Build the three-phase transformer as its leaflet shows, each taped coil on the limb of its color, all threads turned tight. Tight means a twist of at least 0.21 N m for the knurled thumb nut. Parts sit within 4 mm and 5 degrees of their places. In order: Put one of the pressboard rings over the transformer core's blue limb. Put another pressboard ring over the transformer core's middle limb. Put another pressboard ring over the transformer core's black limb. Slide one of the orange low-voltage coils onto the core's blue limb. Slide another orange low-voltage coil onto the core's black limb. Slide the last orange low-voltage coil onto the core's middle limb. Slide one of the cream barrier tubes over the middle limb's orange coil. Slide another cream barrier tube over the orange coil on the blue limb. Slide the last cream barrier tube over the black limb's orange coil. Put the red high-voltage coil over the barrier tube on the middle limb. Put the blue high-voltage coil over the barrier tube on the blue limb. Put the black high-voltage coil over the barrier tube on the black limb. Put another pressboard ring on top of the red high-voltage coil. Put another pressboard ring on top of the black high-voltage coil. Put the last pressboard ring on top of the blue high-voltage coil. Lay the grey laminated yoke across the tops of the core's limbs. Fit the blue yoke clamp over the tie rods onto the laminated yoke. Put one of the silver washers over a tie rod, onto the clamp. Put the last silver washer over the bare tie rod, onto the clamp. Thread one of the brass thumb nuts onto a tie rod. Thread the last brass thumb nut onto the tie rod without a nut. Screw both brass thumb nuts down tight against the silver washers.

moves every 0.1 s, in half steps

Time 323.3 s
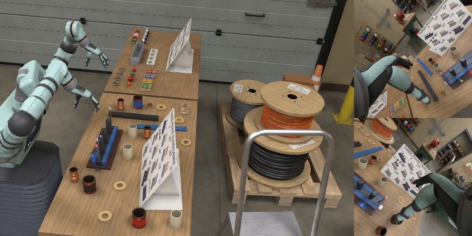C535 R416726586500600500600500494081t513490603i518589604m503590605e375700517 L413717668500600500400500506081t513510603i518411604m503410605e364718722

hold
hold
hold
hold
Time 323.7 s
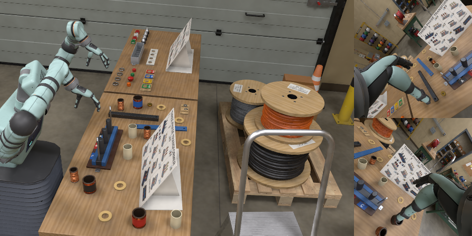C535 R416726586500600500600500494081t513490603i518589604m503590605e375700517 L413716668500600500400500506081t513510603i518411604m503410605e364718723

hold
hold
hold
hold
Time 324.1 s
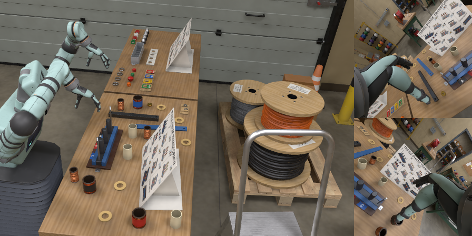C535 R417726586500600500600500494081t513490603i518589604m503590605e375700517 L413717668500600500400500507081t513510603i518411604m503410605e364718722

R500512483t500505501i500495501m500495500 L513512493500504500500t500495501i500505501m500505500
R508530463 L532530489500506500500
R517546447t500504501i500494501m500495500 L550544484500508500500t500496501i500506501m500505500e526520501
R522558437t500506500i500495500m500495500 L562554482500512500500t500494500i500505500m500505500
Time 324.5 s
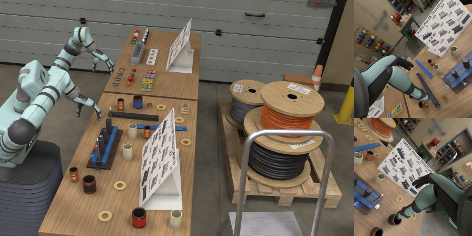C535 R420734578500600500600500494076t513495604i518582606m503584605e375704510 L422725666499600500401499512076t513505604i518418606m503416605e368721723

R523564432t500505500m500495500 L570562481499512498500t500496500i500502500m500501500
R521566429t500510501i500495501m500497500 L572564481499512498500t500490501i500505501m500503500
R521566429t500501500i500499500m500498500 L570564481499514498500t500499500i500501500
R521566429i500501500 L572566483499514498500t500491500i500506500m500504500
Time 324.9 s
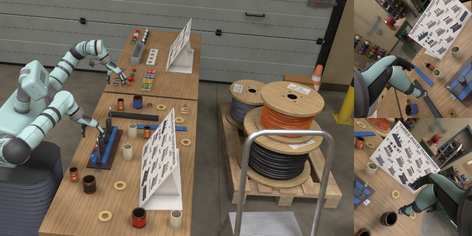C535 R425748564500600500600500494065t513502605i518578606m503580605e373715496 L437738662499600500402499521065t513498605i518422606m503419605e374725722

R521566429 L574566482499514498500t501481499i500512500m500507500
R523568428 L574566482499514498500t500504499i500498499m500501500
R523568428t500499500 L572566483499514498500m500498500
R524568430 L572566483499512498500
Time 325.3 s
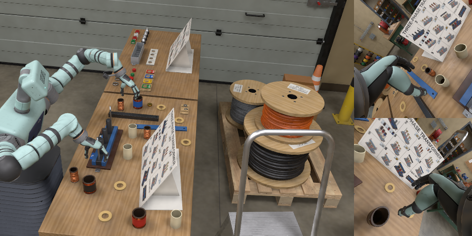C535 R431766546500600500600500494068t513499605i518580606m503580605e367725486 L456755658499600500405499532064t513498604i518422605m503421605e384730719

R522566431 L574568482499512498500i500497500
R523566428 L574566482499514498500t500502500
R523568428 L572566483499514496500
R522568431 L572566483501512496500e551532465
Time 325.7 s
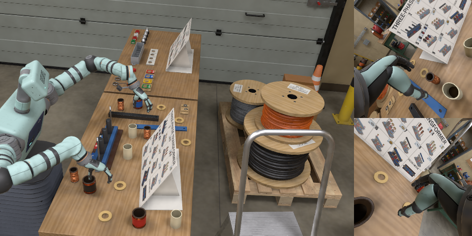C535 R437782530499600500600501494068t513499605i518580606m503580605e361734479 L473771654499600500409499542068t513501604i518420605m503420605e395737713

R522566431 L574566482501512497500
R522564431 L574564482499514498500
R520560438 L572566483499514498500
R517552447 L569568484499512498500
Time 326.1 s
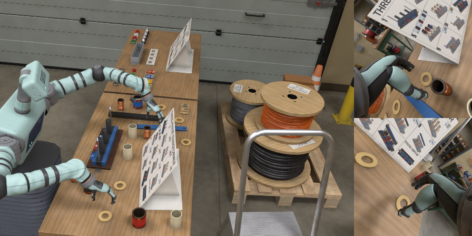C535 R443797516499600500600501494068t513499605i518580606m503580605e358739476 L490786650499600500414499551068t513501604i518421605m503420605e406746703

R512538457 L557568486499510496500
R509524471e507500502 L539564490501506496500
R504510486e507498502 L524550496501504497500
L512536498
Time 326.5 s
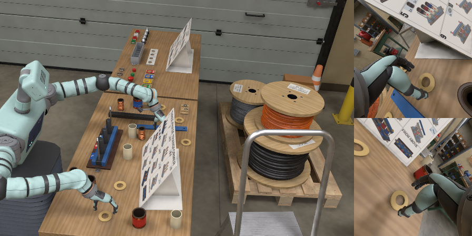C535 R445802510500600500600500494068t513499605i518580606m503580605e357740476 L498800649499600500417499556068t513501604i518421605m503420605e412756694

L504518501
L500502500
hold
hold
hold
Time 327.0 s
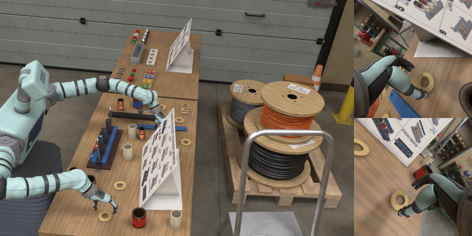C535 R445802510500600500600500494068t513499605i518580606m503580605e357740476 L498802648500600500417500555068t513501604i518421605m503420605e413757693

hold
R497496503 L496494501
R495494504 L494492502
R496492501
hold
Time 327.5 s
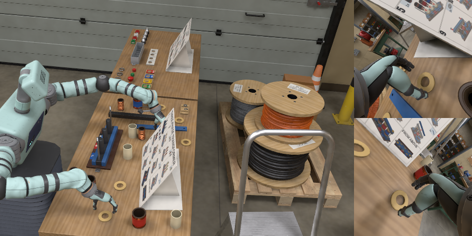C535 R444801510500600500600500494068t513499605i518580606m503580605e357740476 L498801649500600500417500555068t513501604i518421605m503420605e413757694

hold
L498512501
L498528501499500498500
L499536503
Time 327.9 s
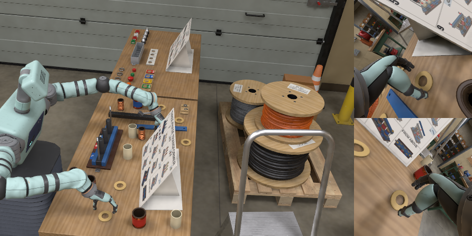C535 R444801510500600500600500494068t513499605i518580606m503580605e357740476 L498806649501600500417500555068t513501604i518421605m503420605e413759694

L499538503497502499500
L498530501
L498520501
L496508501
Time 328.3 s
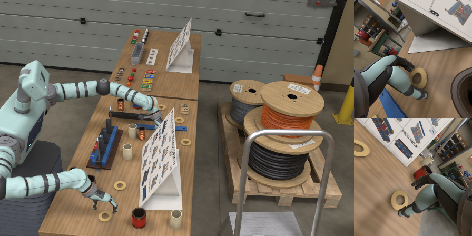C535 R444801510500600500600500494068t513499605i518580606m503580605e357740476 L499812649501600499417501556068t513501604i518421605m503420605e413763694

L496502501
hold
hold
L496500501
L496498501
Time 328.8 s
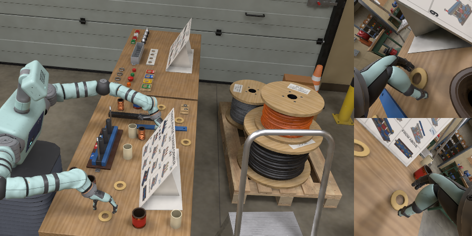C535 R444801510500600500600500494068t513499605i518580606m503580605e357740476 L499812649501600499417502556069t513501604i518421605m503420605e413763694

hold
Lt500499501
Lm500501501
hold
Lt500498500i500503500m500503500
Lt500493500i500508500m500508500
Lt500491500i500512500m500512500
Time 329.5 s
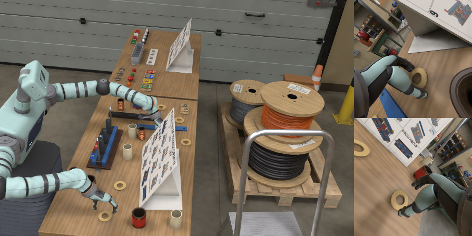C535 R444801510500600500600500494068t513499605i518580606m503580605e357740476 L499812649501600499417502556066t513500605i518422605m503421605e413763694

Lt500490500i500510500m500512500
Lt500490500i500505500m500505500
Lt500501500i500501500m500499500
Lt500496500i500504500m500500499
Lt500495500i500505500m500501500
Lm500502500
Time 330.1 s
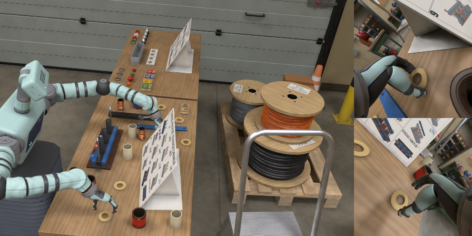C535 R444801510500600500600500494068t513499605i518580606m503580605e357740476 L499812649501600499417501556053t513496605i518431606m503431605e413763693

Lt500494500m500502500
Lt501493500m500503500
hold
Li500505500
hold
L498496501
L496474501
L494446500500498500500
